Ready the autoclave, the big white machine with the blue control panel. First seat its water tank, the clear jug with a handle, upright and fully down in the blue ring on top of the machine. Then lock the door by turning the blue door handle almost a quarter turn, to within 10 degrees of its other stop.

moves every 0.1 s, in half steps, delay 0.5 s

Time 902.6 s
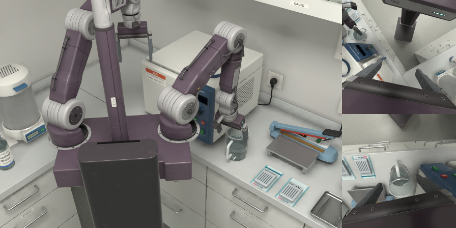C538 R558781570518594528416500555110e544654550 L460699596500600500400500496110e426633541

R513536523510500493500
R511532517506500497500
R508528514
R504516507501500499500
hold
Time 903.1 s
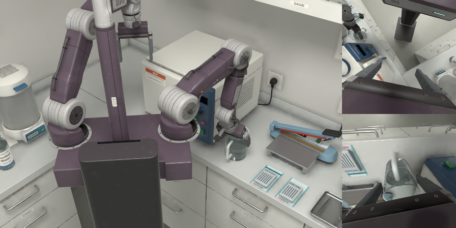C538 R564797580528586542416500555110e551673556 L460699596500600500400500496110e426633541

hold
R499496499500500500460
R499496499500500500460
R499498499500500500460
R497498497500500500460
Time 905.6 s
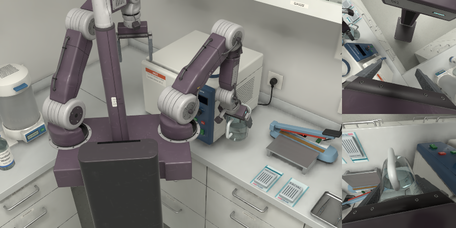C538 R566771585530585544418500557100e542652551 L460699596500600500400500496110e426633541

R494416508501506499500
R493416512
R492418515503504497500
R490418518
R487420524
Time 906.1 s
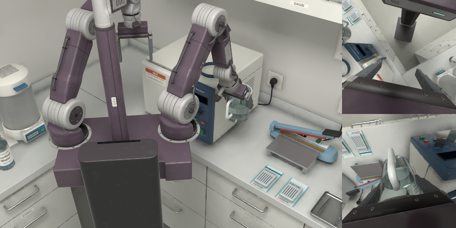C538 R565747586533584542421500561100e526632539 L460699596500600500400500496110e426633541

R482422531503498500500
R479424539503496500500
R471430557501492499500
R462440574501488499500
R455460589503486500500
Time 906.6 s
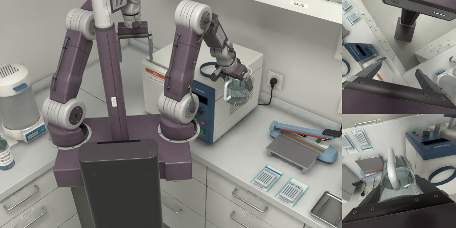C538 R564728589535584541423501564100e512624527 L460699596500600500400500496110e426633542

R452478598504484499500
R450492599504482499500
R450498596503482500500
R455506586503484500500
R462510571503488500500
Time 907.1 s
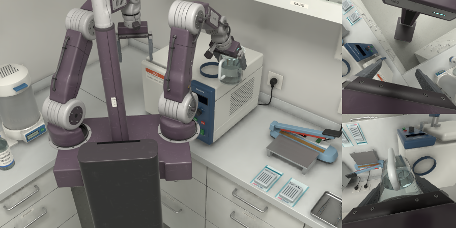C538 R557710604532585543420500559100e507623525 L460699596500600500400500496110e426633541

R470512550503490500500
R479508533501492499500
R488502517
hold
hold
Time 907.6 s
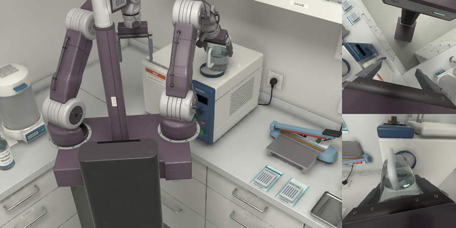C538 R546711629526584547412500548100e509628540 L460699596500600500400500496110e426633541

hold
hold
R496494496
hold
R495492494
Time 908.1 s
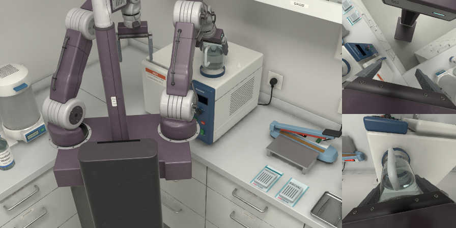C538 R543714636524584549410500544100e509632546 L460699596500600500400500496110e426633541

hold
hold
hold
R497494497
R497500497
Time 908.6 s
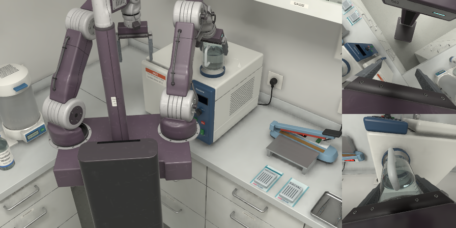C538 R543714636524584549410500544100e509632546 L460699596500600500400500496110e426633541

R496504496
R495506494
R496504496
R496506496
R496506496
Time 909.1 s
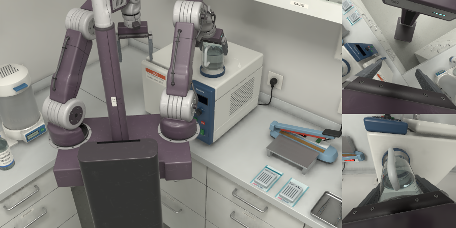C538 R543714636524584549410500544100e509631546 L460699596500600500400500496110e426633541

R496506496
R496504496
R497504494
R497504494
R497506494
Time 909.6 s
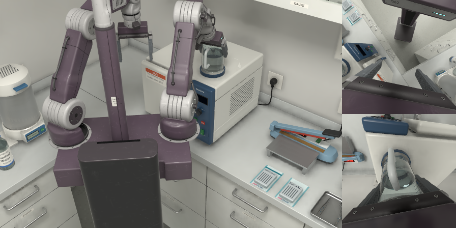C538 R543717636524584549410500544100e510632547 L460699596500600500400500496110e426633541

R496504496
R496502496
R496500496
R496498496
R496498496
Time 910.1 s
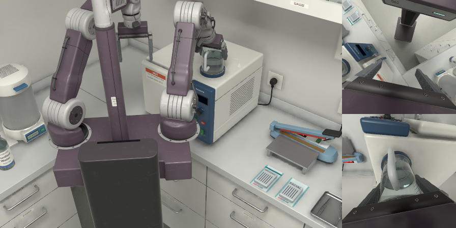C538 R543720636524584549410500544100e510633548 L460699596500600500400500496110e426633541

hold
hold
R497494497
hold
hold
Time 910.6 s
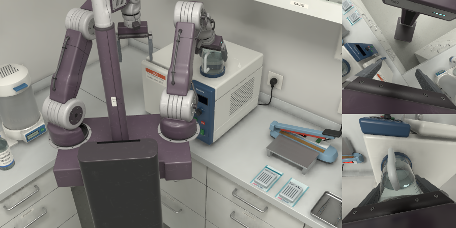C538 R543721636524584549410500544100e510633549 L460699596500600500400500496110e426633541

hold
R497498497500500500510
hold
hold
hold
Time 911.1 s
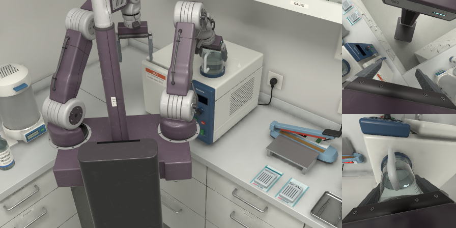C538 R542721636524584549410500544100e510633549 L460699596500600500400500496110e426633541

R497496497 L499504499501502499500
R495484489 L504524502506506497500
R489468480 L511548503510514496500
R484450468 L517574503514522492500
R480434458 L521590505520526489500
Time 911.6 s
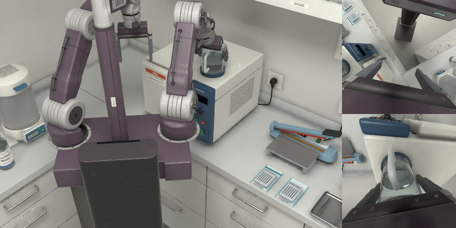C538 R542721636524584549410500544110e510633549 L460699596500600500400500496110e426633541

R477424453 L522596506524528488500
R476420451500500500500 L525598509526528487500
R477424455 L527600511526528487500
R480434461 L527602511526530489479
R485448470 L526600514527530491500
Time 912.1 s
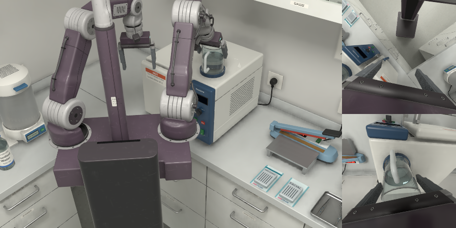C538 R541715633524584549410500544110e508630544 L462709597503600506400503506110e426632539

R489464477 L528600515529528492460
R493482487 L528600515530526494462
R496492496 L526600516531526495472
L528598518533524497500
L529596519533524497500
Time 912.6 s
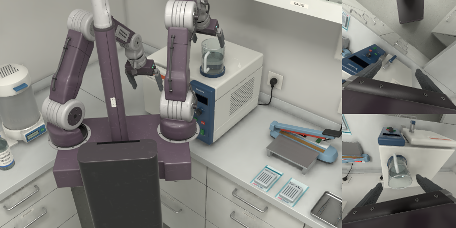C538 R535696621524583549410500544110e503623528 L470736600518596524406509533110e428634541

L529594525534522498500
L530590529534520501500
L529580533531516501500
L529570536525512501500
L526558539516506499500
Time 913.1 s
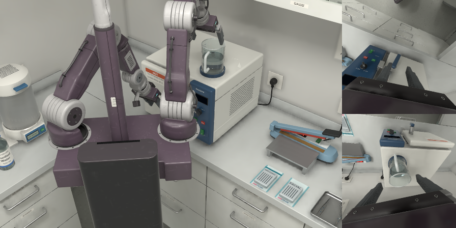C538 R534691619524584549410500544110e502623524 L478766605531585544418500558046e439648552

L521550537507502499500
L517540533
L515530525
L508516514
hold
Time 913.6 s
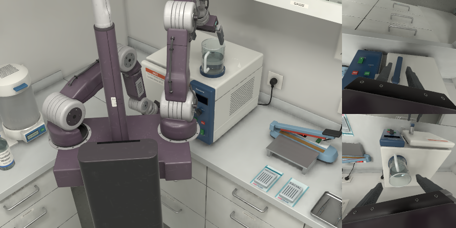C538 R534691619524584549410500544110e502623524 L487788614538572558428484567046e450675561

hold
L499498499500500500473
L499498499
hold
hold
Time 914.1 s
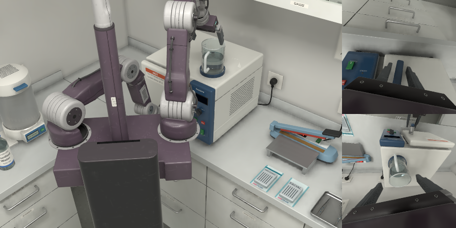C538 R534691619524584549410500544110e502623524 L491796621539571559428483567046e451688563

hold
L499498499500500500497
hold
hold
hold
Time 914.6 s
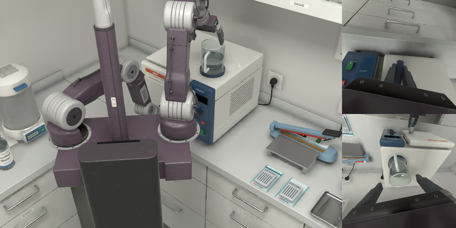C538 R534691619524584549410500544110e502623524 L491796621538571559428483567022e451688563

hold
L497498497
L497496497
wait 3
L493496501505508509500
L491494505512516516500
L488492508515522522500
L490492510515524525505
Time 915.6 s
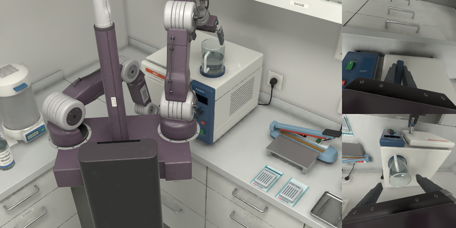C538 R534692619524584549410500544110e502623524 L491796621538571559428483567022e451688563

L490490510516524526500
L488490511516524526500
L488488511518524527505
L490488510518524527500
L490488510515524527500
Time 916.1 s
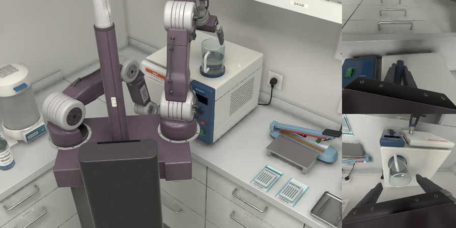C538 R534691619524584549410500544110e502623524 L490795622537570561439469573024e450688563

L490486510515524527505
L488486508515524527500
L490484510515524527500
L490484507515522527500
L488482508515522527505
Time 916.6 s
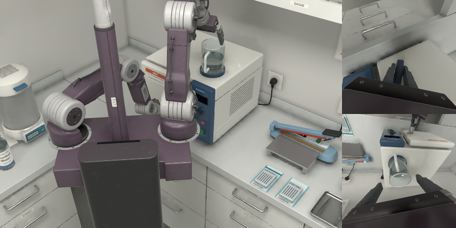C538 R534691619524584549410500544110e502623524 L487794625532569565465445576026e450687563

L490482507513522529500
L490480507513520529500
L490478507513520529500
L489476505513520529500
L491474505513520529500
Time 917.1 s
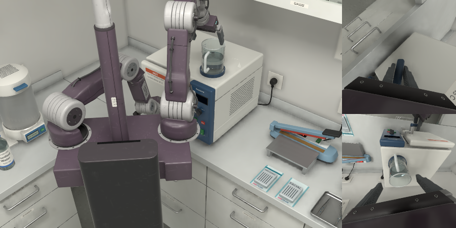C538 R534691619524584549410500544110e502623524 L485791628529567568494430571027e450686563

L493474504512518527500
L493478501511514523500
L493480501508510514500
L496486501505504506500
hold
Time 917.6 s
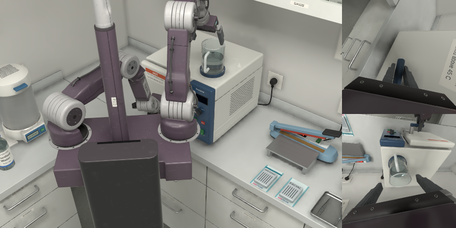C538 R534691619524584549410500544110e502623524 L484786630524565572527424559027e451683562

hold
L497492500503502500500
hold
hold
L497498497500500500500
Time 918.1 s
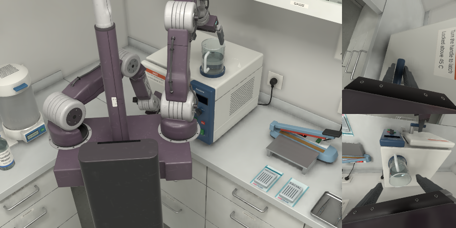C538 R534692619524584549410500544110e502623524 L483783630521563575546427550027e452681561

hold
hold
hold
hold
R497498497
hold
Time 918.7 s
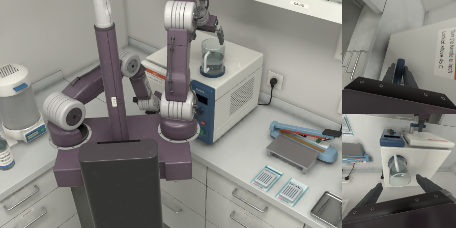C538 R534691619524584549410500544110e502623524 L483783630521563574546427550027e452681561

hold
L497498497500500500511
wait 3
L497494494
L494480476
L487462454
L482448437
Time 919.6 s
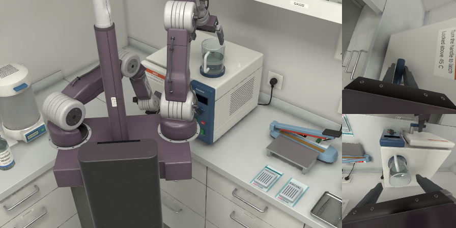C538 R534692619524584549410500544110e502623524 L483783630521564574546427550038e452681561

L481442427
L481442427
L481446433
L483458447
L488470464
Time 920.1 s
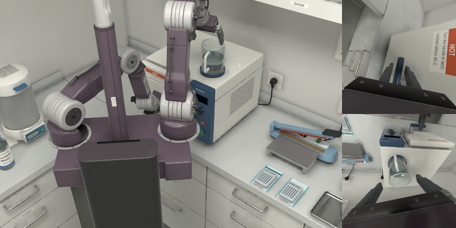C538 R534692619524584549410500544110e502623524 L481778624521564574546427550038e452676559

L494484481
hold
hold
hold
hold
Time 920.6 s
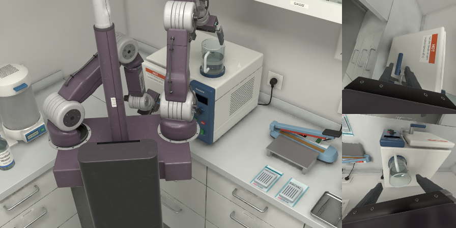C538 R534691618524584549410500544110e502623524 L477764608521563574547427549038e453659550

hold
hold
hold
hold
hold
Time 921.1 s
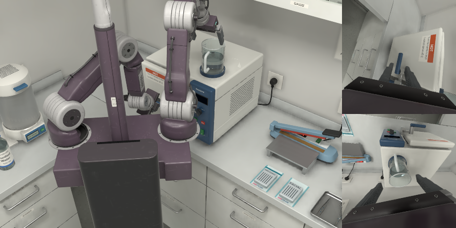C538 R534692619524584549410500544110e502623524 L476763607521564574547427550038e453657548

hold
hold
hold
hold
hold
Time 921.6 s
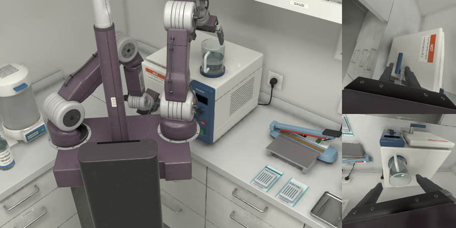C538 R534692619524584549410500544110e502623524 L476763607521564574547427550038e453657548

done
